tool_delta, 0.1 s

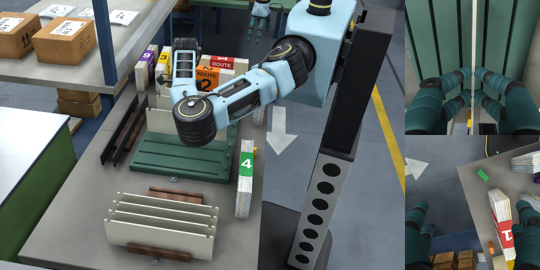R 247 629 1465, 0 100 0, -42 0 -91, 112, tips 19 -66 131, 19 66 131, -19 66 131, -19 -66 131. L -36 698 987, 0 100 -2, 17 2 99, 0, tips 18 8 130, 19 -6 131, -19 -7 131, -19 8 131. Base. Camera 811, 2 62 78, 100 -2 0

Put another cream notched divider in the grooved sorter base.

R500500500500500500500i500500500m500500500 L503563503500501500500t500487494i500520488m500521488r500479488 B500500500
